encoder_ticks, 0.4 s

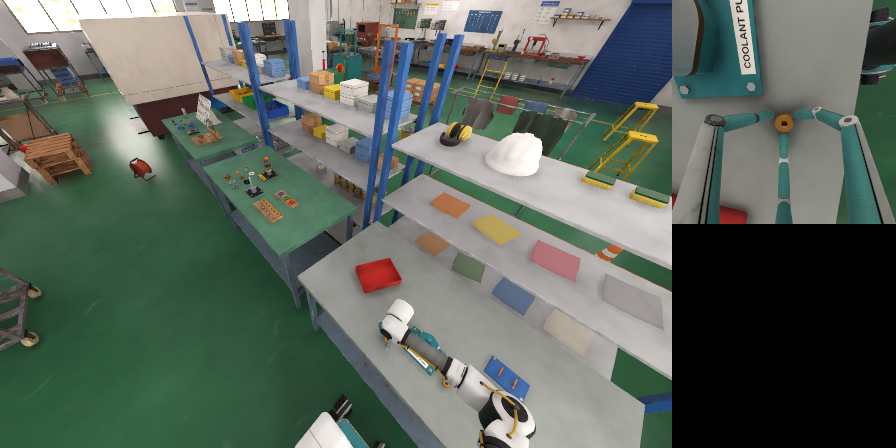R joints 70 7 -98 99 69 -84 -50, 454 138 868, -1 0 -100, -81 59 1, 36, tips 0 -25 200, 21 12 199, -21 12 199. Torso joints 459. Base. Camera 37 54 1987, 50 50 -71, 71 -71 0
2846,2130,938,3173,2831,1096,1482,36,0,-25,200,21,12,199,-21,12,199,459,0,0,2048

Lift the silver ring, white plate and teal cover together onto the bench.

2874,2140,965,3204,2859,1063,1524,49,0,-33,200,28,16,199,-28,16,199,459,0,0,2048
